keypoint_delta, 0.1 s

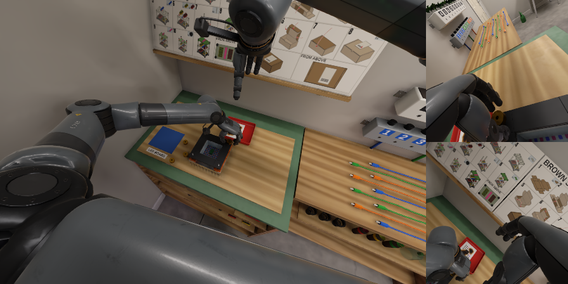R 77 258 377, 0 100 0, 27 0 96, 96, tips 17 -13 122, 29 106 123, 6 107 125, -18 107 121. L 78 606 414, -2 100 -1, -100 -2 8, 35, tips 17 -21 124, 26 -73 125, 6 -72 125, -13 -41 65. Base. Head 16 56. Camera 712, 0 83 56, 100 0 0

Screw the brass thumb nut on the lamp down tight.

R500500500 L499499501501502483507499520t500500500i500500500m500500500r500500500 B500500500 E500500
